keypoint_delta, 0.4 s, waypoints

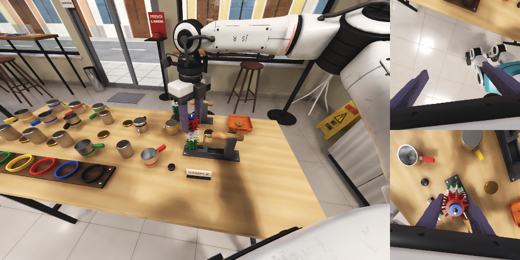R -12 302 358, 0 100 0, 68 0 73, 53. L -400 68 -24, 0 100 0, 95 0 32, 128. Base. Head -19 42. Camera 1309, 0 67 74, 100 0 0

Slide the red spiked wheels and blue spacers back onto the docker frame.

R500500499487500487513500513 L500500500
